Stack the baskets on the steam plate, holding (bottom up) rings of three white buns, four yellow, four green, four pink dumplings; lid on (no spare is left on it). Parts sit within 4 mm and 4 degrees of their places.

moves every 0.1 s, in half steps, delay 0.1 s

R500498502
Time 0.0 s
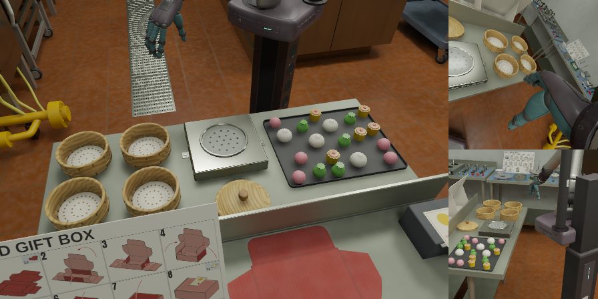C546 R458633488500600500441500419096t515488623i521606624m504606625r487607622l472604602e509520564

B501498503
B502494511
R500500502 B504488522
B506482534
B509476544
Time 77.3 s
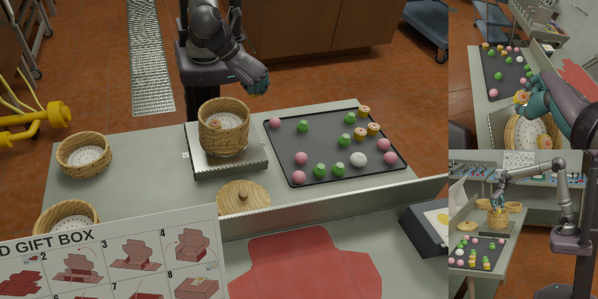C546 R517643447513597520585500447017t515524624i515568625m507544568r490542560l478540554e479570532

R418562473500536500500
R451592486500522500500
R479592495
R494580499500504502500
R498556502
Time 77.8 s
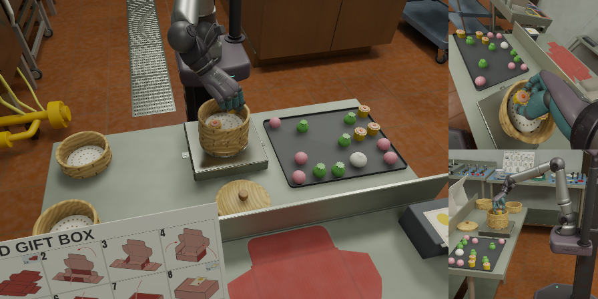C546 R505656442517597518573500432017t515524624i515568625m507544568r490542560l478540554e477571530

R498532502
hold
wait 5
R500498502
hold
hold
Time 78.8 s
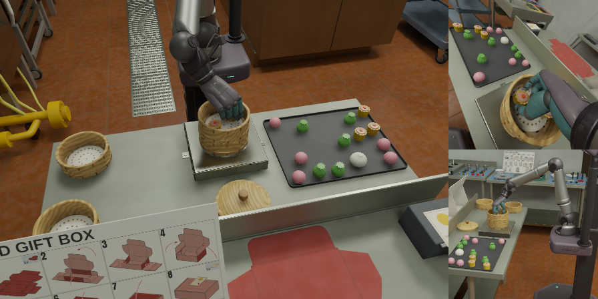C546 R505662442516597518573500431017t515524624i515568625m507544568r490542560l478540554e477572527

R500500502t500502500i500498500
R498502502t500499500i500499500
R498500502t500498500i500502500
R498492502t500496500i500504500
R498458502t500493500i500509500m500500502r500500501l500500501
R504422501m500500504r500499503l500500502
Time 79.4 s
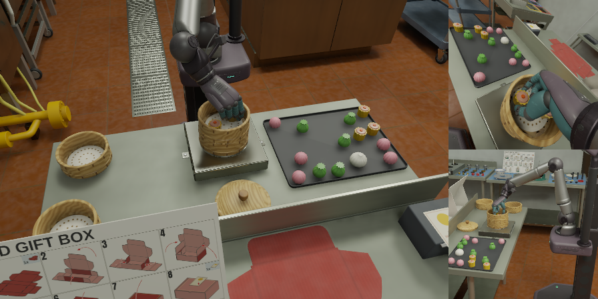C546 R505661442516597518573500431022t515521624i515571625m507544568r490542560l478540554e477572527

R525394504496508503500m500500505r500498503
R556394507495516507500r500499503l500500502
R599436508494524511500i500501500m499500502r500500502
R634486510494528513500r500500502l500500502
R656524510494528513500m500500501r500500502
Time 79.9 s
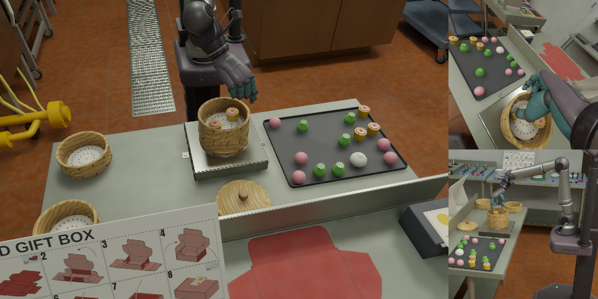C546 R515645442514598514566502425030t515516624i515578625m506543573r490540564l478540557e479569537

R664540511492528514500
R666544510492530514500l501499502
R666544510490530512500
R668544510490530512500l501499501e586518467
R668544510490530512500e608526469
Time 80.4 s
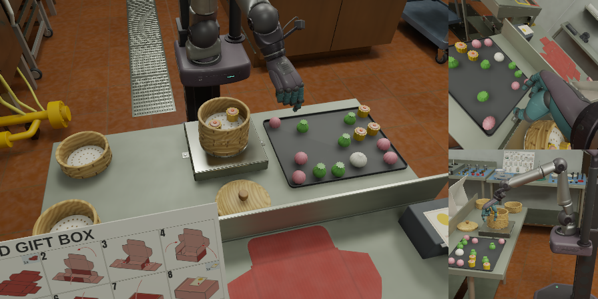C546 R548653444506600508549504413030t515516624i515578625m506544574r490540566l479539560e486570535

R668544512492530514500e629536474
R668544512492530514500
R666544512490530514500
R666546510490530512500
R656546512490528512500
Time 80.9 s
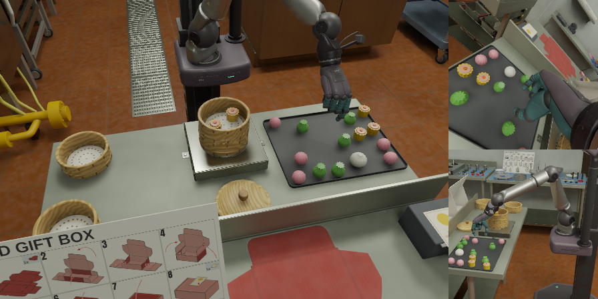C546 R583663445496600503530504405030t515516624i515578625m506544574r490540566l479539560e512578529

R642548510491526510500
R603554509493522509500
R564558507495516507500
R527544504
R509524503498504500500
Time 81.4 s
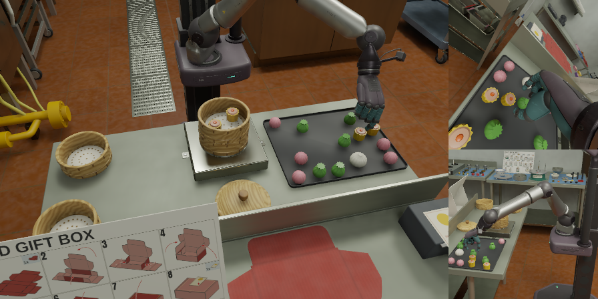C546 R606674447489599499514501401030t515516624i515578625m506544574r490540566l479539560e537595528

R500508502
hold
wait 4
R496496501
hold
hold
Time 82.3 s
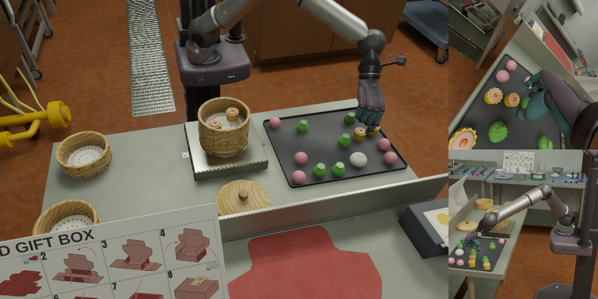C546 R607676447489599499513500401030t515516624i515578625m506544574r490540566l479539560e539597528

hold
R496522501
R496544499
R496560501
R498554500
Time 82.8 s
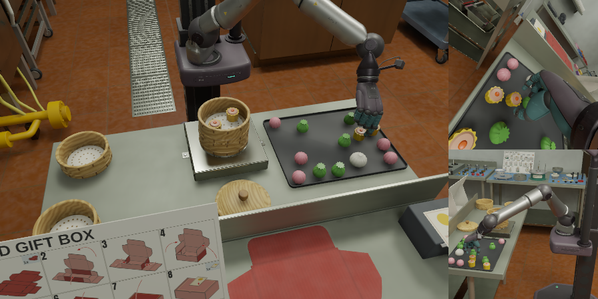C546 R606680447489599499513500401030t515516624i515578625m506544574r490540566l479539560e540598527

R498536502
hold
R498504500
hold
hold
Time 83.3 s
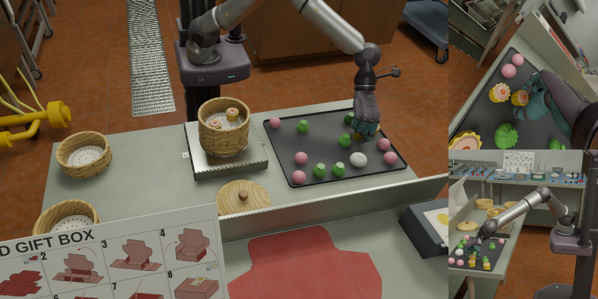C546 R606686447489599499513500401030t515516624i515578625m506544574r490540566l479539560e542600527

hold
Rt500512500i500488500
hold
Rt500511500i500489500
Rt500501499i500499499r500500499l500500499
Rt501501499i501498499m500500497r500500497l500500498
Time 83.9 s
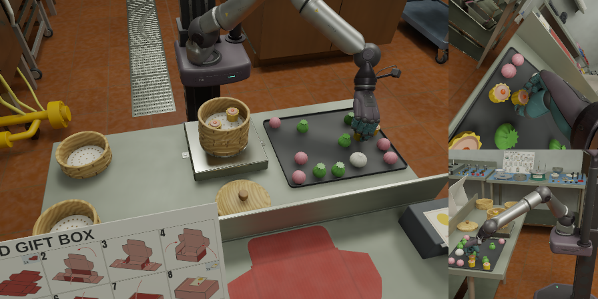C546 R606686447489599499513500401018t515524625i515570626m507544574r490540566l479539560e542601527

Rt501506499i501493499l500500497
R494482501m500500497r500500497
R488452502t500506499i500494499m500500497r500500497l501501498
R465422500500506500500m500500497l501501498
R431402500500514500500r500501498l500501498
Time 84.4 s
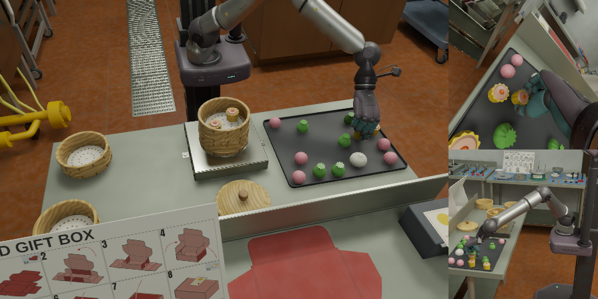C546 R606684447489599499513500401017t515524624i515569626m507544570r490540562l479539556e541599527

R394406498500524500500m500500498
R367420496500530500500
R351438497500532500500
R345446496500532500500
R341450495500532500500
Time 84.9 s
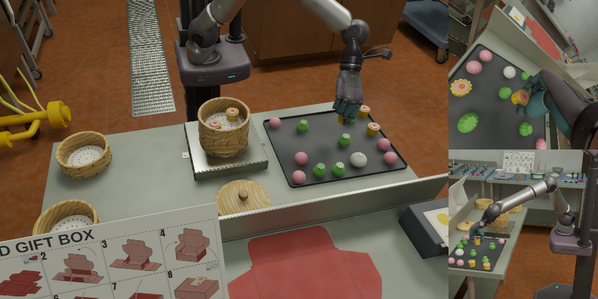C546 R586667446490599500497500400016t515525624i515568625m507544567r490541560l478540554e529586532

R341452495500532502500
R341452495500532502500
R341452497500532502500
R341452497500532500500
R341452497500532500500
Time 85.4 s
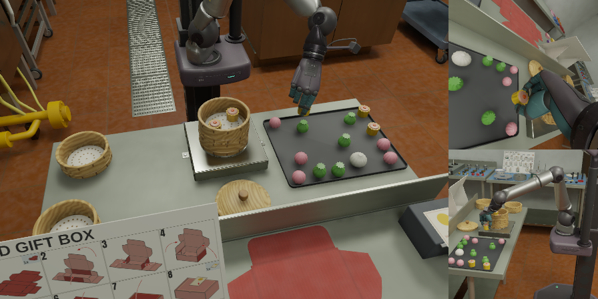C546 R554657444490599502475500403016t515525624i515568625m507544567r490541560l478540554e513576538

R341452497500532500500
R341452497500532502500
R343452496500532502500
R341454497500532502500
R345470496500532500500
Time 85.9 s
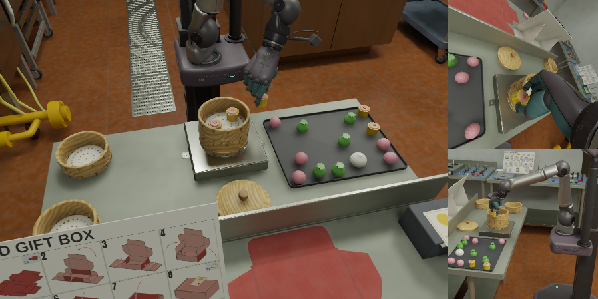C546 R521648443491599505453500411016t515525624i515568625m507544567r490541560l478540554e498571543

R353504497500532500500
R380542498500528500500
R416576498
R453586500500510500500
R476580500
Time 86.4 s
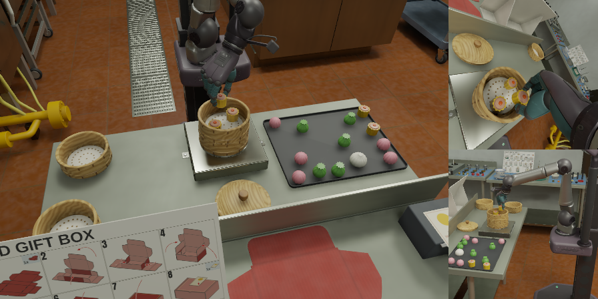C546 R494650442492599507436500423016t515525624i515568625m507544567r490541560l478540554e493570543

R490558502
R494532503
hold
hold
hold
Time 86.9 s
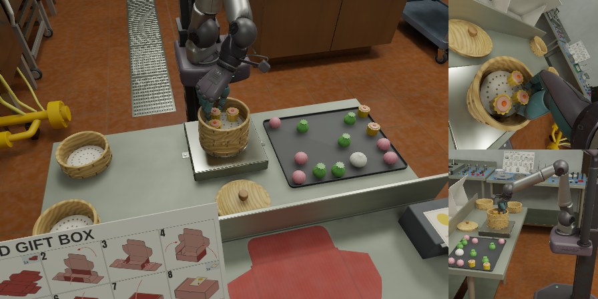C546 R491662442492599507435500424016t515525624i515568625m507544567r490541560l478540554e497571540

R500500500t500503500i501497500
Rt500501500i500499500
Rt500499500i500501500
R498492502t500497500i500503500
R498462502t500495500i500505500
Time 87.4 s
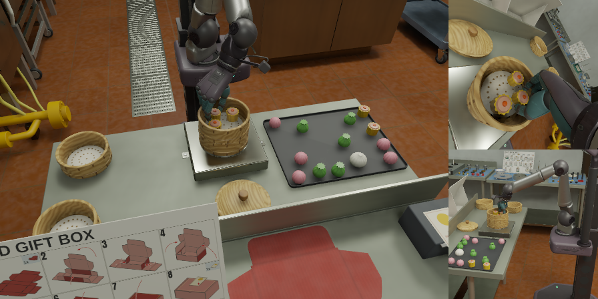C546 R491662442492599507435500424018t515524624i515569625m507544567r490541560l478540554e497571540

R502426502t500492500i500508500m500500503r500500502l500500502
R529400503498496498500m500500505r500500504l501498503
R562398508497492494500i500504500m500500505r500500504
R601432511497488492500m500500504l500499502
R630474514496488490500r500500502
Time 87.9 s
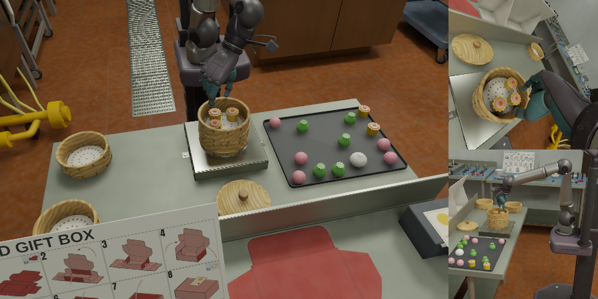C546 R498646442494600505437500422030t515516624i515578625m507543572r490540564l479539557e492569544

R649510515494486491500l500500501
R657528516494486489500l500500501
R657534516494486487500
R657536516494486487500
R655536516494486489500e571520488
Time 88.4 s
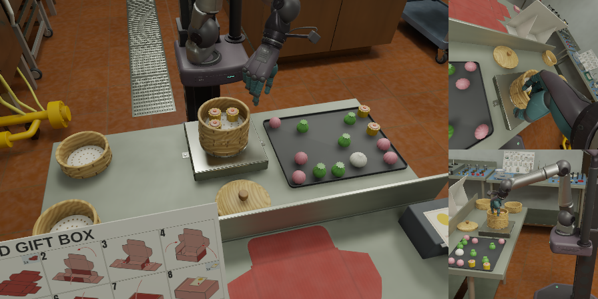C546 R529649445500600501445501417030t515515624i515578625m507543574r490540566l478539559e498571543

R655536516494486489500
R655536516494486489500
R655536516494486487500
R655536516494486487500
R655536516494486487500
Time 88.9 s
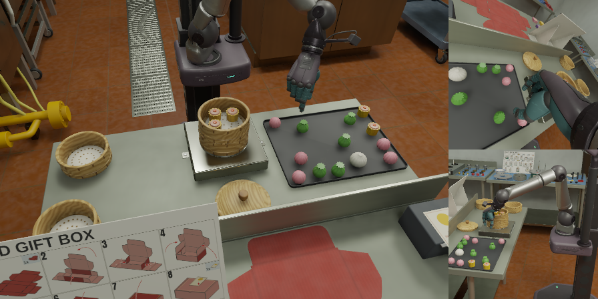C546 R561656448508600497453501412030t515515624i515578625m507543574r490540566l478539559e513576540

R655536516494486489500
R655536516494486489500
R655536514494486489500
R653538515494486487500
R642540514494488489500
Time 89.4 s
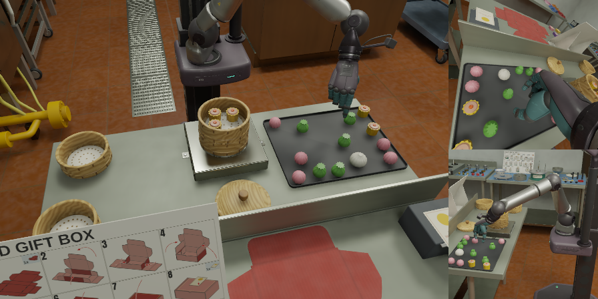C546 R594664451516599495462501407030t515515624i515578625m507543574r490540566l478539559e529585537

R628546513494488489500
R597552512494490491500
R566554507
R536538506
hold
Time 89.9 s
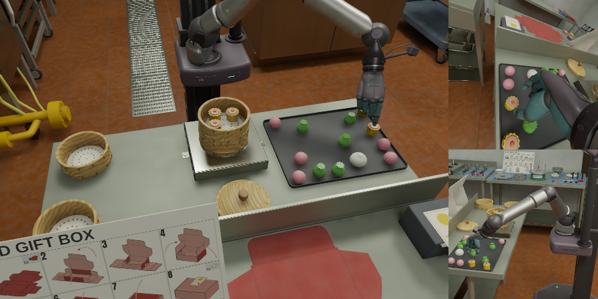C546 R617674453522597493469500405030t515515624i515578625m507543574r490540566l478539559e542598535

R505504503500498498500
hold
hold
hold
R498522500
R498544500
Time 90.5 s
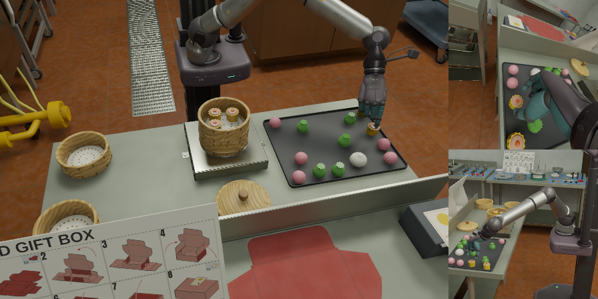C546 R618676453523597493470500405030t515515624i515578625m507543574r490540566l478539559e544600534

R498558500
R498554500
R498536502
hold
hold
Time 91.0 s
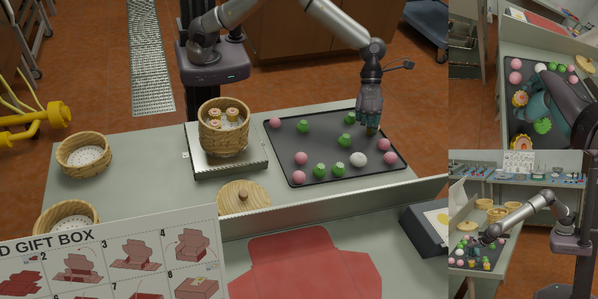C546 R619686453523597493470500405030t515515624i515578625m507543574r490540566l478539559e547603534

hold
hold
Rt500512500i500488500
hold
Rt500511500i500492500
Rt500500499i500497499
